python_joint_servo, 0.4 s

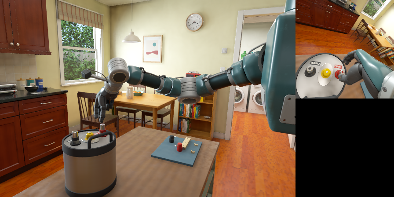R joints 64 19 -61 87 26 -98 87, 655 -35 1088, 8 13 -99, 82 -58 0, 40, tips 15 19 124, 23 74 125, 7 75 126, -10 40 66, -22 39 59. Torso joints 828. Base. Camera 147 521 1310, 46 -87 -19, -88 -47 2
arm.servo_j([1.125, 0.333, -1.065, 1.512, 0.452, -1.709, 1.519])
arm.gripper.move(0.040)
arm.move_thumb(0.015, 0.019, 0.124)
arm.move_index(0.023, 0.074, 0.125)
arm.move_middle(0.007, 0.075, 0.126)
arm.move_ring(-0.010, 0.040, 0.066)
arm.move_little(-0.022, 0.039, 0.059)
torso.move(0.828)
base.move(0.000, 0.000, 0.000)

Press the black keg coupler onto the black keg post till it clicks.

arm.servo_j([1.126, 0.335, -1.064, 1.512, 0.453, -1.708, 1.518])
arm.gripper.move(0.044)
arm.move_thumb(0.014, 0.010, 0.126)
arm.move_index(0.021, 0.085, 0.127)
arm.move_middle(0.005, 0.061, 0.117)
arm.move_little(-0.021, 0.039, 0.059)
